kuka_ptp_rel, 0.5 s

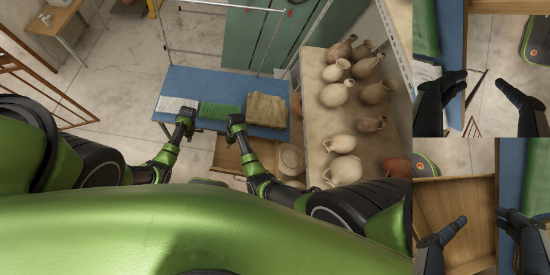R joints -20 5 77 8 -105 21, 446 -80 876, 28 -1 -96, 96 0 28, 50, tips 0 -34 146, 12 33 147, -12 33 147. L joints -8 1 81 4 -106 9, 446 166 875, 28 0 -96, -96 0 -28, 49, tips 0 34 146, 12 -33 147, -12 -33 146. Torso joints 821. Base. Camera 76 12 1801, 36 5 -93, 16 -99 0

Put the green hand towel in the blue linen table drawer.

R: PTP_REL {A1 -0.41, A2 -0.80, A3 1.38, A4 0.02, A5 -0.28, A6 0.49}
R: GRIP(50.2)
L: PTP_REL {A1 0.07, A2 -0.88, A3 1.36, A4 0.00, A5 -0.19, A6 -0.06}
L: GRIP(49.6)
SET_base({forward 101.3, left -24.7, turn_left -0.09})
